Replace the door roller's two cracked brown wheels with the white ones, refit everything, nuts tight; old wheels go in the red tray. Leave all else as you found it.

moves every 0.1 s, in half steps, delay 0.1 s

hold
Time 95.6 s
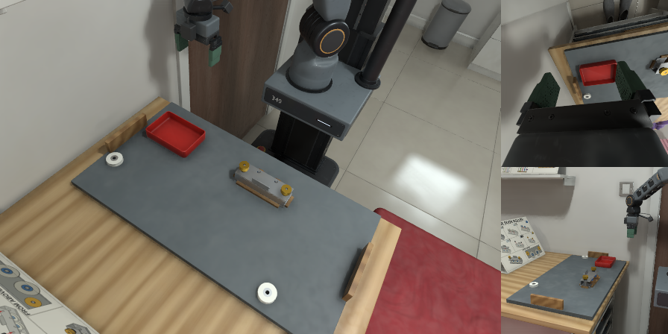C551 R481632447501600500585499447094e552543472

B504500500
B512500500
B518500500
B514500500
hold
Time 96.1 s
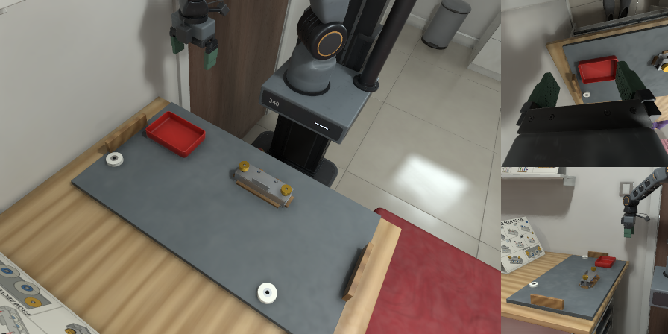C551 R478632443501600500585499447094e550543468

hold
hold
hold
hold
R504500497500500500460
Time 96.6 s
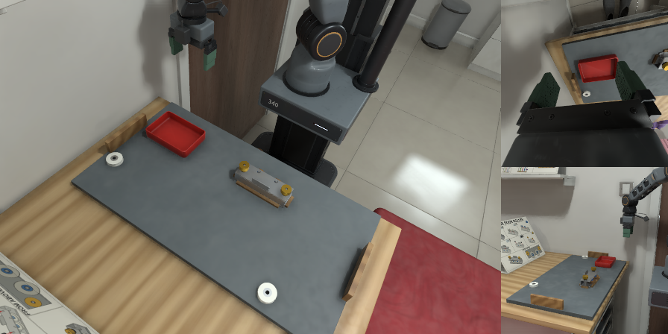C551 R478632443501600500585499447094e549543467

R514500477500504500460
R528502449500510502460
R549506419500516502500
R561508400500520500460
R569512388498522500460
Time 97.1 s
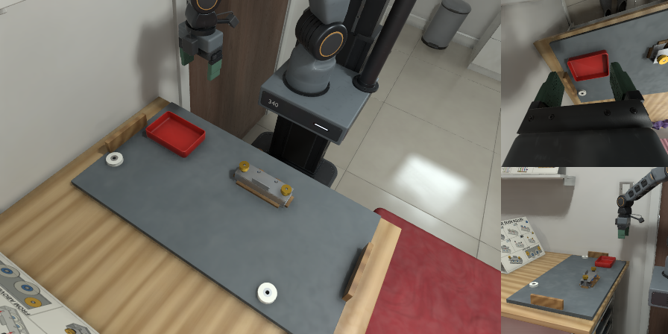C551 R485632431500600501580501440073e552543466

R570518384498524500500
R570524384498524498500
R570528384498524498500
R569538388498524498500
R566550391498522498500
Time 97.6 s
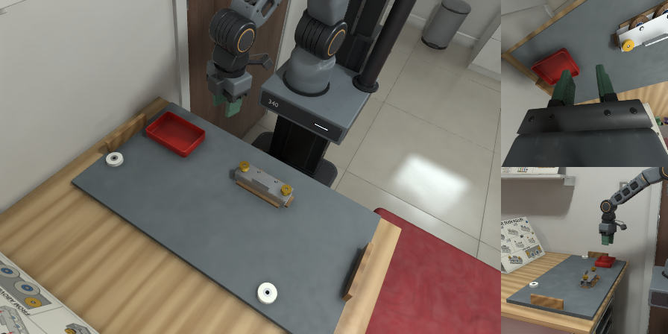C551 R504638401500600501566501425037e552544458

R558566403498522498500
R547576419498522500500
R529570451498518500500
R514556477498514498500
R503532493
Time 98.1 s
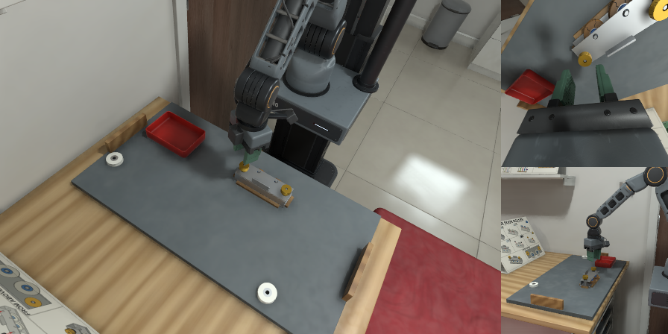C551 R516655382500600500551501414037e548550440

hold
R500500500500500500500
hold
hold
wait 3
R501514504
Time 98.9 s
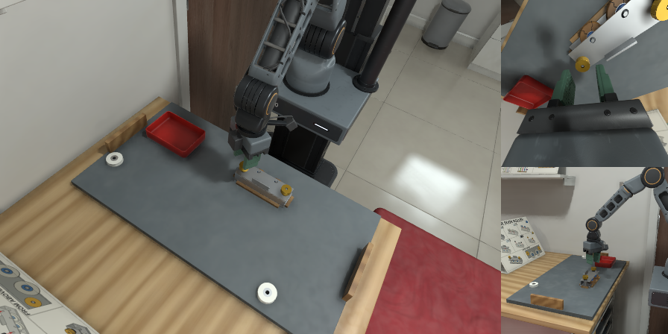C551 R516658381500600500549500413037e547552438

R499528506
R499536506
R500534502
R500526500
R500518500
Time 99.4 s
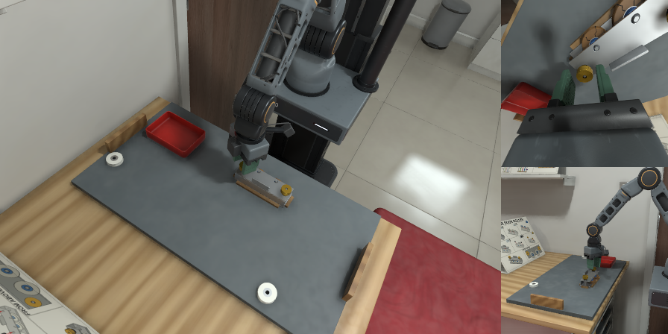C551 R516665382500600500549500413037e545554435

R500508500
hold
R500500500
R500500500500500500463
hold
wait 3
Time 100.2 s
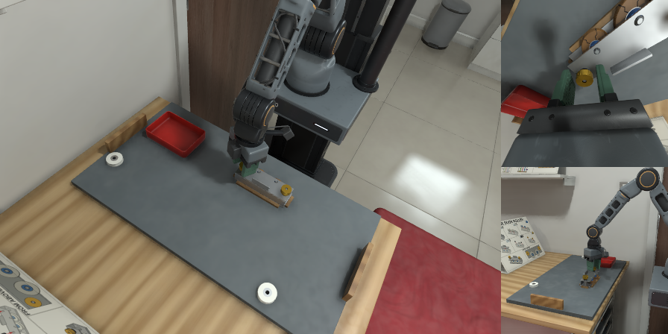C551 R516666382500600500549500413037e545555434

hold
hold
hold
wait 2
R500500500500452500500
R500500500500404500500
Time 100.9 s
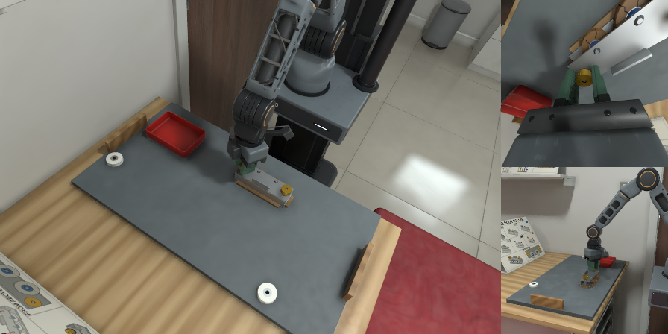C551 R516666382500600500551500414024e545555434

R500500500500382500500
R500500500500378502500
R500500500500380502500
R500500500500380502500
R500500500500380502500
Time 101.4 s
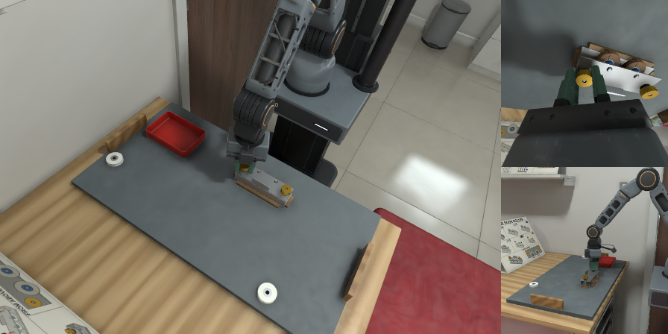C551 R516666382500600500600500502024e545555434

R500500500500378502500
R500500500500378502500
R500502500500380502500
R500502500500380502500
R500502500500380502500
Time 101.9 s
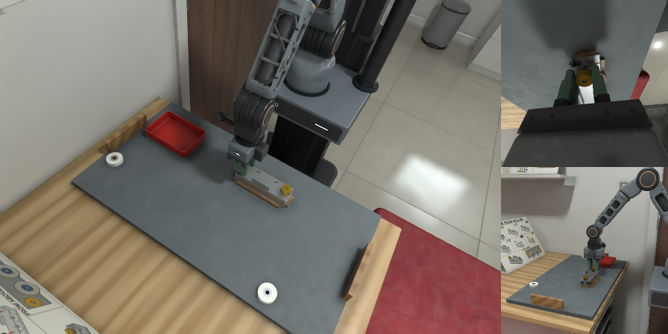C551 R516666382501600500544500590024e544555434

R500502500500378502500
R500502500500380502500
R500502500500378502500
R500502500500386500510
R500502500500428500507
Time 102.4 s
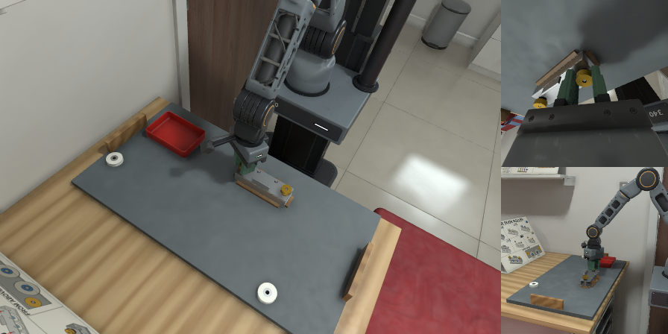C551 R516666382500600500441500581024e545555434

R500502500500472500500
hold
hold
hold
R500498500500510500500
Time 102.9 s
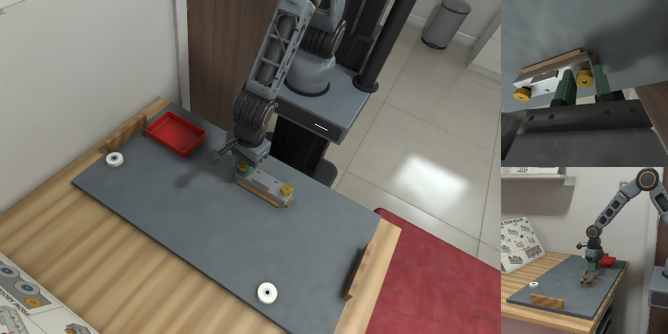C551 R516667382500600500425500566031e544555434

R500498500500550500500
R500498500500596500500
R500500500498620500500
R500500500498626500500
R500500500500624500500
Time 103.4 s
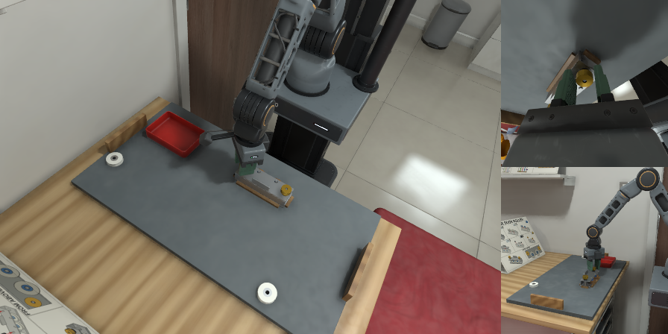C551 R516666382500600500483500599031e545555434

R500500500500624500500
R500500500500624500500
R500498500500626498500
R500500500500624498500
R500500500500624500500
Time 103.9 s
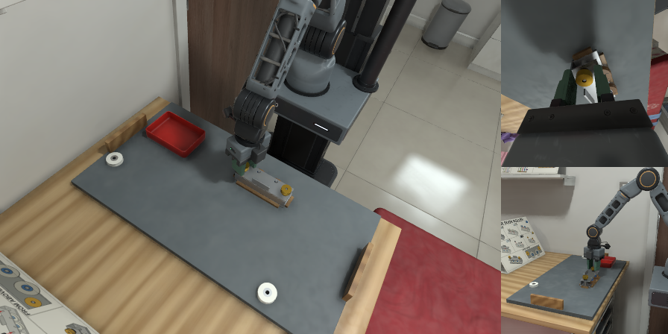C551 R516666382500600500582500558031e545555434

R500500500500624500500
R500500500500624500500
R500500500498624500500
R500500500498624500500
R500500500500624498500
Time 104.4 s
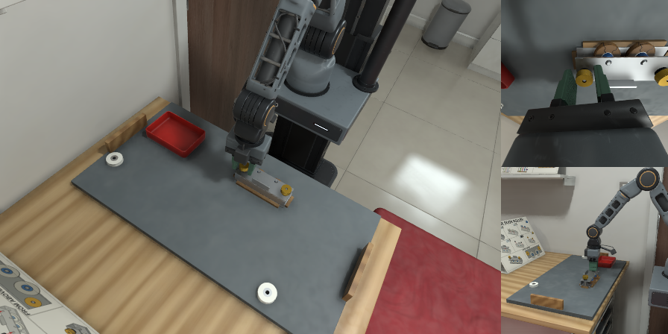C551 R516666382499600500587500452031e545555434

R500500500500624498500
R500500500500626500500
R500500500500624500500
R500500500498624500500
R500500500498626500500
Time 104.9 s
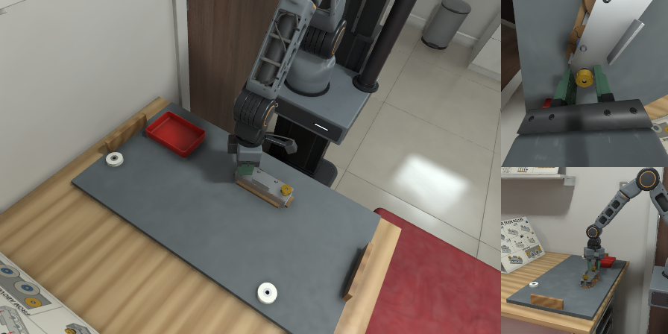C551 R516666382500600500494500400031e545555434

R500500500500624500500
R500500500500622498500
R500500500498626498500
R500498502498626500500
R500500500500624500500
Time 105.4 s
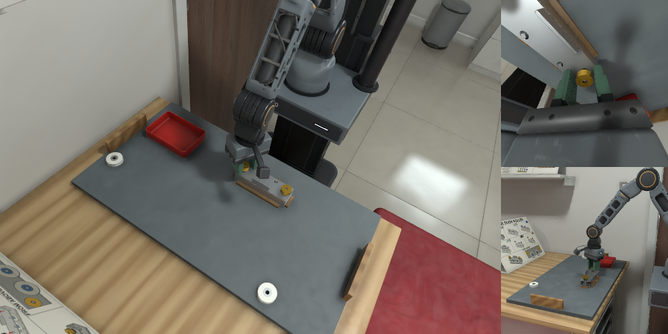C551 R516666382500600500407500462031e545555434

R500500500500616500469
R500500500500576500500
hold
hold
hold
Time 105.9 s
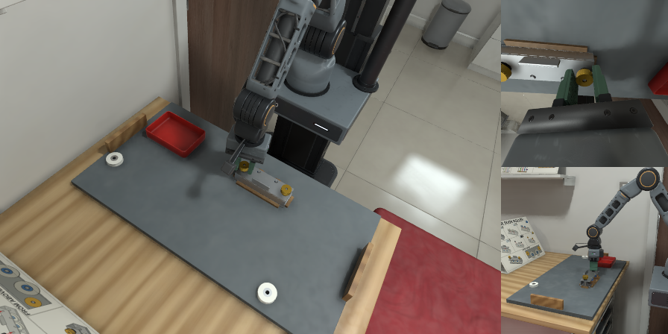C551 R516666382500600500404500528025e545555434

hold
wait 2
R500500500500450500500
R500500500500400500500
R500500500500376500500
R500500500500376500500
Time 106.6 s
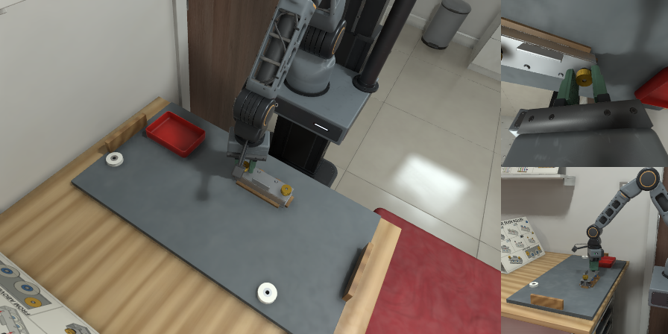C551 R516666382500600500400500494024e545555434

R500500500500376500500
R500500500500374502500
R500500500500374502500
R500500500502374502500
R500500500502376502500
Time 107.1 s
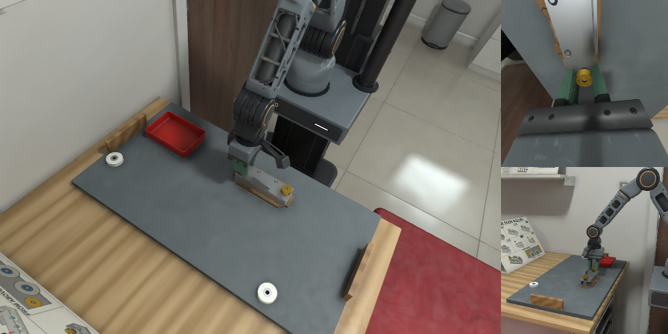C551 R516666382500600500462500407024e545555434

R500500500500376500500
R500500500500376500500
R500500500500374500500
R500500500500376502500
R500500500500376502500
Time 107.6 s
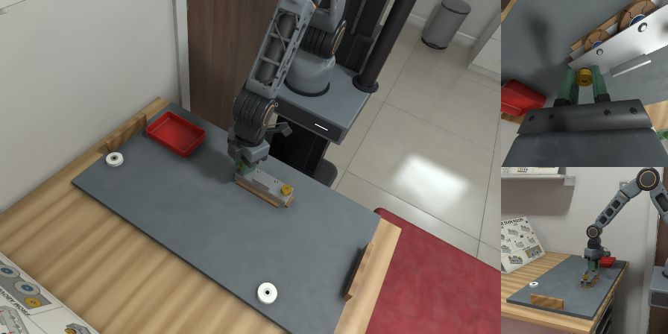C551 R516666382500600500567500426024e545555434

R500502500502374502500
R500502500502376502500
R500502500500376502500
R500502500500374502500
R498502500500374502500
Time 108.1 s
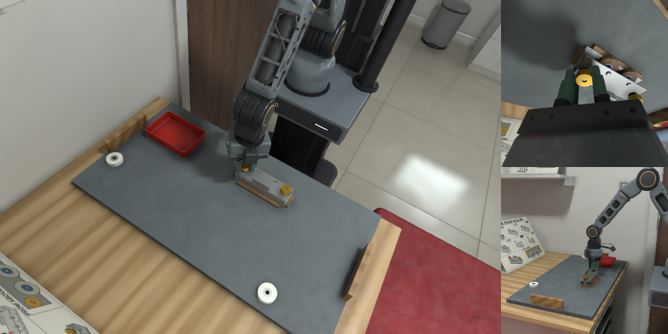C551 R516666382501600500596500528024e545555434

R498502500500374502500
R498502500500374502500
R498502500500376502500
R498502500500376502500
R498502500500374502500
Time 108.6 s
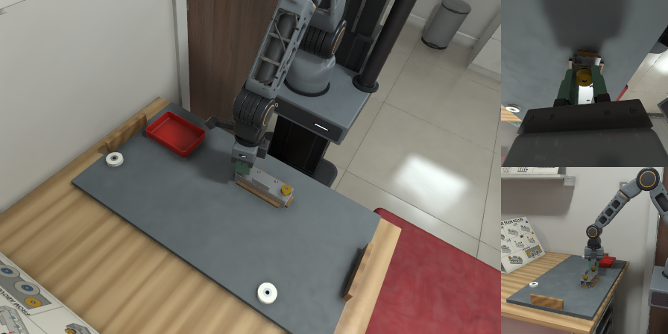C551 R516666382501600500516500599024e545555434

R498502500498376502500
R498502500500384502510
R498502500500424500507
hold
hold
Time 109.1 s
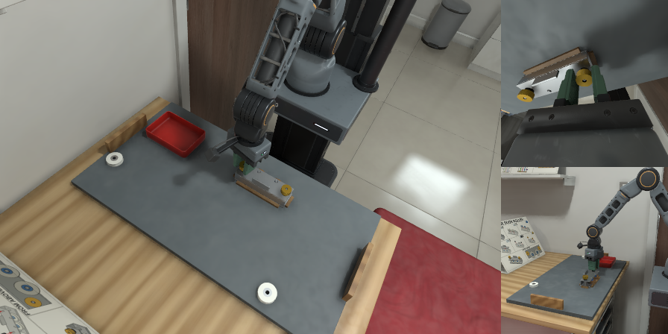C551 R516666383500600500426500568024e545555434

hold
hold
R500500500500508500500
R500498500500548500500
R500498500500594500500
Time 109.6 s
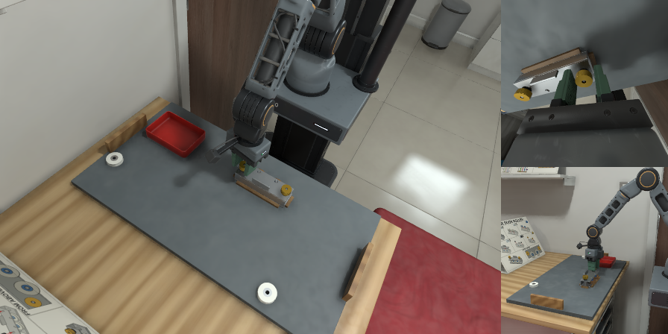C551 R516666383500600500427500568031e544555434

R500498500500620500500
R500500500500626500500
R500500500498624500500
R500500500498624500500
R500498500500624500500
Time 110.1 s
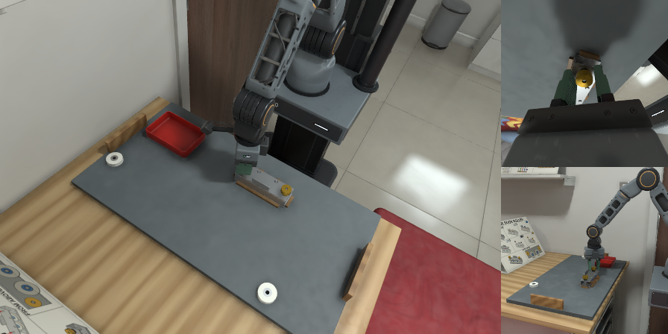C551 R516666383500600500517500599031e545554434

R500500498500626500500
R500500498500626500500
R500500500500624498500
R500500500500624498500
R500500500500624500500
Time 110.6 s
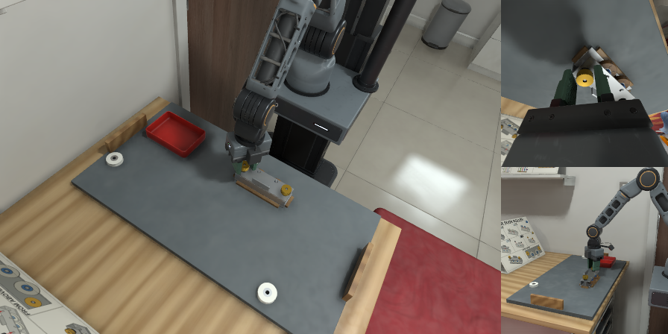C551 R516666382500600500596500527031e545555434

R500500500500626500500
R500500500498626500500
R500500500498624500500
R500500500500624498500
R500500500500624498500
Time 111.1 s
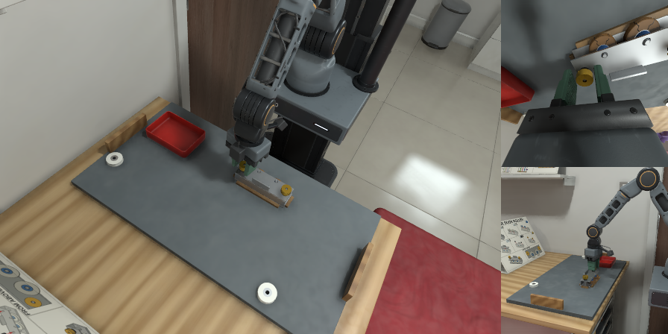C551 R516666382500600500567500425031e545555434

R500500500500624500500
R500500500500626500500
R500500500498626500500
R500500500498624500500
R502500502500624500500
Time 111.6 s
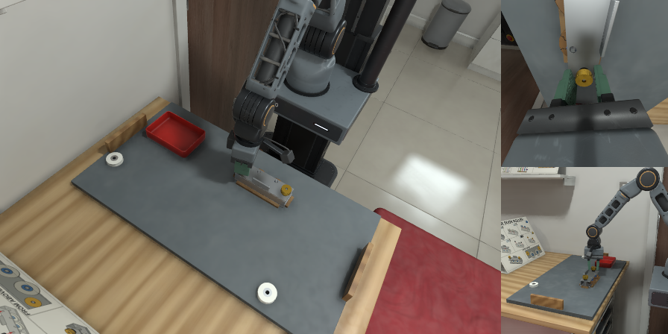C551 R516666382500600500461500408031e545555434

R500500500500626498500
R500500500498624500500
R500500500498624500500
R500500500500616500469
R500500500500574498500
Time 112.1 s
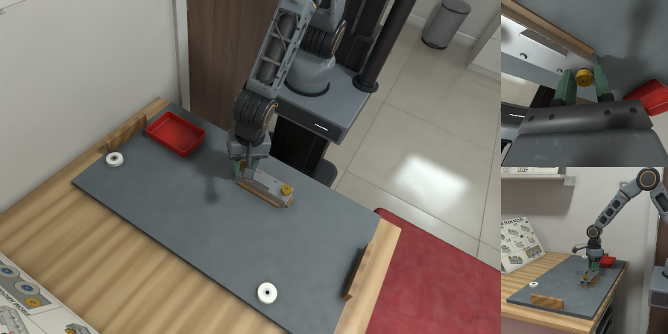C551 R516666382500600500400500495031e545554434

R500500500
R500498500500504500500
hold
hold
hold
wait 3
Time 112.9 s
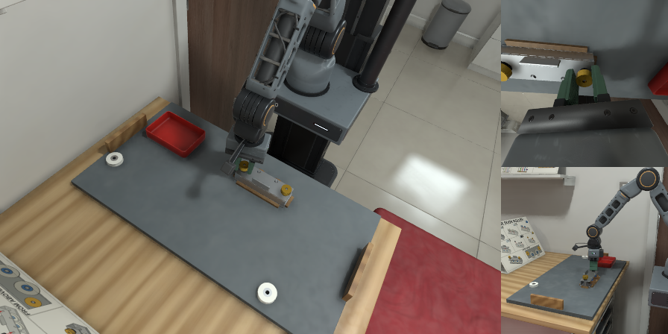C551 R516666382500600500404500528025e545555434

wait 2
R500498500500450500500
R500498500500400500500
R500498500500378502500
R500498500500376502500
R500498502500376502500
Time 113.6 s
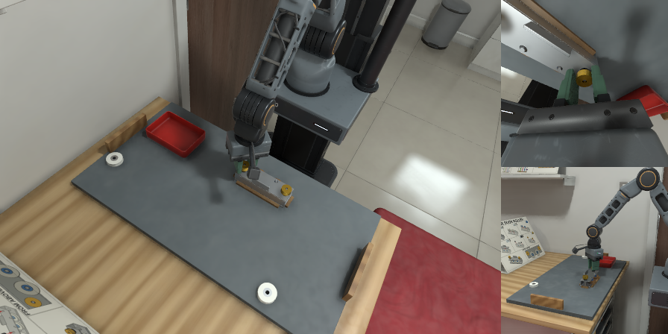C551 R516666382500600500408500461025e545555434

R498498502502376500500
R498498500502374502500
R500500500500376502500
R500500500500376500500
R500498500500376500500
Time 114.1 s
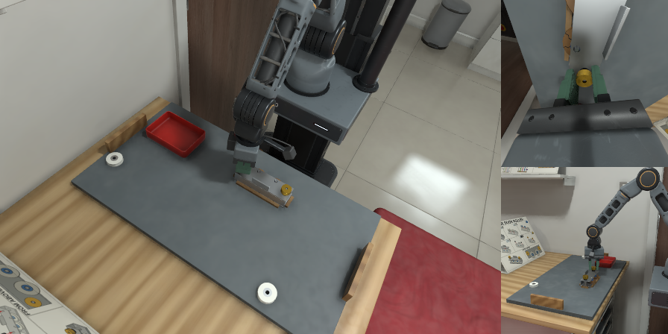C551 R516666383500600500494500400025e545554434

R500498500500374500500
R500498500500374500500
R500498500500374500500
R500498500500376500500
R500498500500376502500
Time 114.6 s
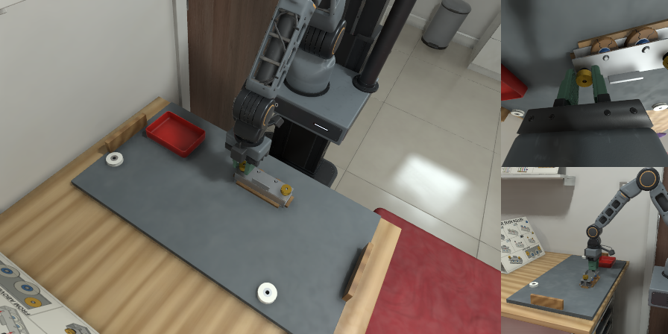C551 R516666382500600500588500452025e545555434

R500498500500376502500
R500498500500376500500
R500498500500374500500
R500498500500374502500
R500498500500376502500
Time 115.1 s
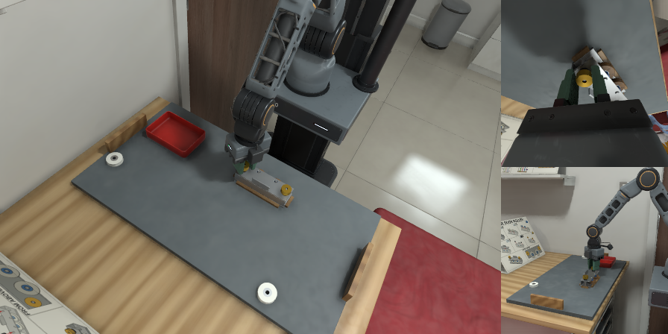C551 R516666382500600500581500558025e545554434

R500500500500376502500
R500500500500374500500
R500500500500374500500
R500498500500376502500
R500498500500376502500
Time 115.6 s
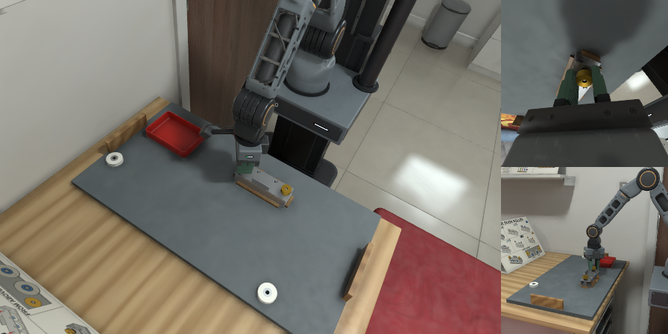C551 R516666382500600500482500598025e545555434

R500498500500382500510
R500500500500424500507
R500500500500470500500
hold
R500500500500508500500
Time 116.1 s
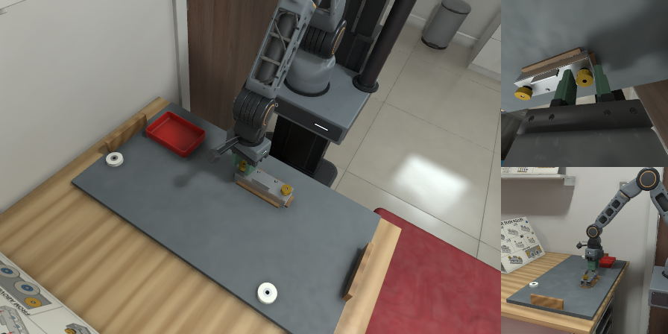C551 R516666382500600500425500566032e545554434

R500498502500548500500
R500498502500592500500
R500498500500614500500
R500500498500618500500
R500500500498618500500
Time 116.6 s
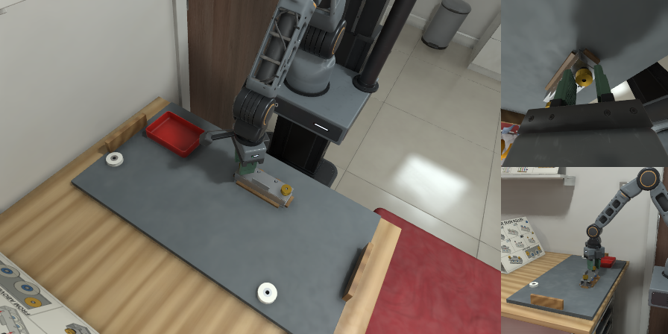C551 R516665382500600500480500598032e545554434

R500500500498618500500
R500498500500618500500
R500500500500620498500
R500500500500618498500
R500500500500618500500
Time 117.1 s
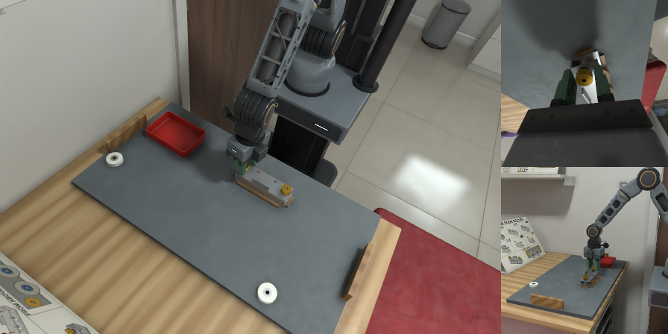C551 R516666382500600500576500565032e545554434

R500500500500618500500
R500500500500620500500
R500500500500618500500
R500500500498616500500
R500500500498618500500
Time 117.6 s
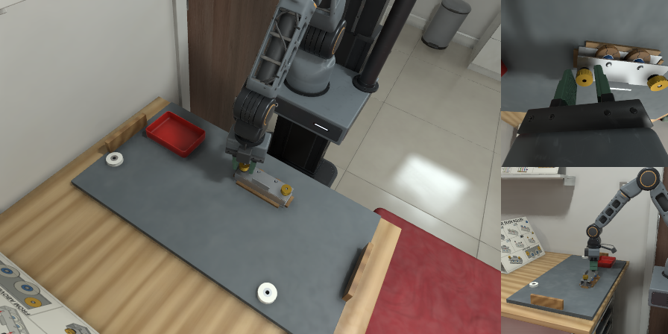C551 R516666382500600500593500464032e545554434

R500498500500618498500
R500500500500620498500
R500500500500618500500
R500500500500616500500
R500500500498618500500
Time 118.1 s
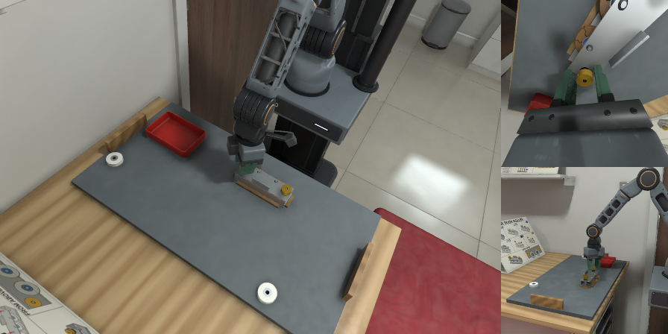C551 R516665382500600501515501401032e545554434

R500500500498618500500
R500500500500610500468
R500500500500572500500
hold
hold
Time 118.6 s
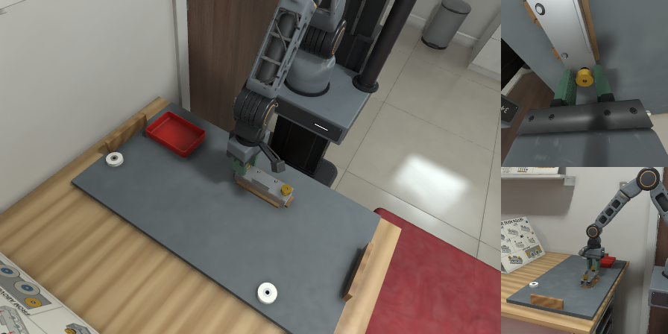C551 R516666382500600500436500423030e545554434

hold
hold
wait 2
R500500500500454500500
R500500500500406500500
R500500500500382500500
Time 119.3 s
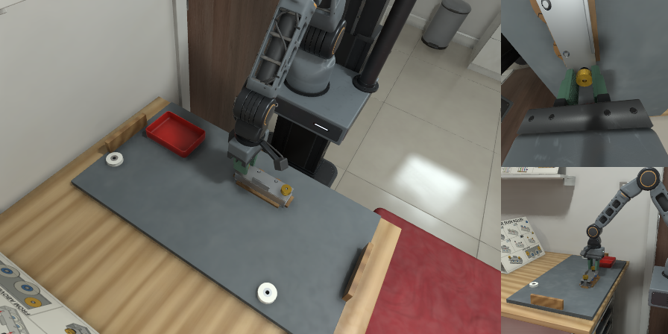C551 R516666382500600500454500411024e545554434

R500500500500382500500
R500500500502384500500
R500500500502380500500
R500500500500380500500
R500500500500382502500
